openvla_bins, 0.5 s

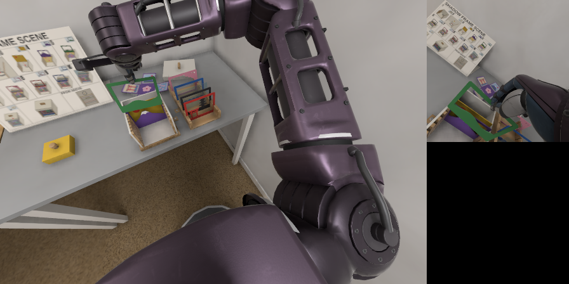R -246 -187 426, -16 41 90, -45 -84 30, 0, tips 13 36 104, 19 45 105, 5 44 105, -9 35 47, -18 35 43. Base. Camera 500, 0 -52 -85

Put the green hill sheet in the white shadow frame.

126 131 136 136 120 120 0 127 127 129 128 128 128 128 128 128 128 129 127 128 128 128 128 128 128
